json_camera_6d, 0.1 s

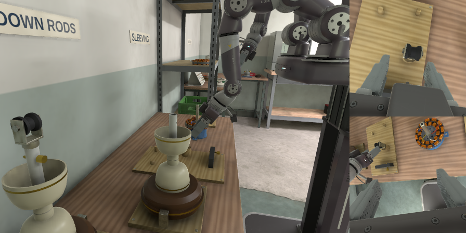R 296 -226 1068, -49 87 -1, 15 9 98, 94. L 85 57 890, -57 74 35, 20 -29 94, 62. Base. Camera 431, 1 -96 -29
{"right": {"position": [0.296, -0.226, 1.068], "rotation": [-0.857, -0.486, 0.173, 0.147, 0.091, 0.985], "gripper": 0.094}, "left": {"position": [0.085, 0.057, 0.890], "rotation": [-0.793, -0.609, -0.015, 0.202, -0.287, 0.936], "gripper": 0.062}, "base": [0.000, 0.000, 0.000]}

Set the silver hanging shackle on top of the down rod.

{"right": {"position": [0.296, -0.226, 1.068], "rotation": [-0.857, -0.486, 0.172, 0.146, 0.091, 0.985], "gripper": 0.094}, "left": {"position": [0.086, 0.059, 0.901], "rotation": [-0.793, -0.609, -0.010, 0.209, -0.288, 0.935], "gripper": 0.062}, "base": [0.000, 0.000, 0.000]}
